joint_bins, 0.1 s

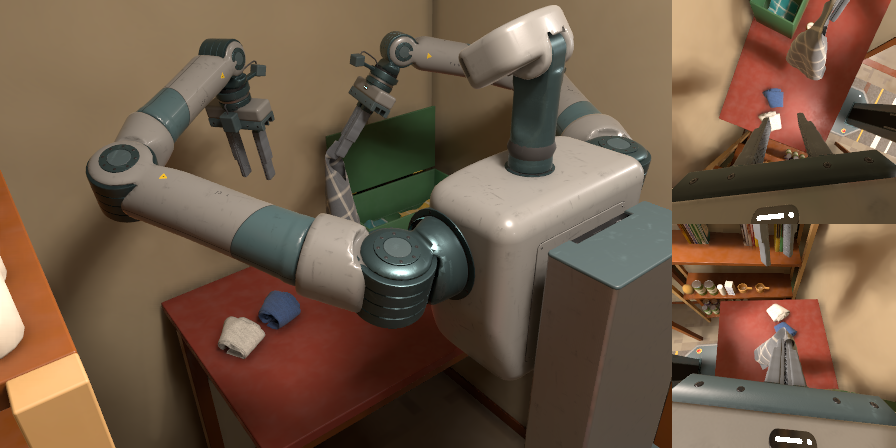R joints 96 38 -76 104 -77 70 -9, 621 -42 439, 15 57 -81, 97 -23 2, 2. L joints 105 37 -82 95 -75 96 1, 628 169 452, 7 -17 -98, -86 -50 3, 50. Torso joints 795. Base. Camera -446 639 980, 74 -45 -50, -56 -83 -7

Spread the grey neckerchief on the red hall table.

132 126 126 124 130 137 124 6 126 131 130 134 126 122 130 100 128 128 128 128
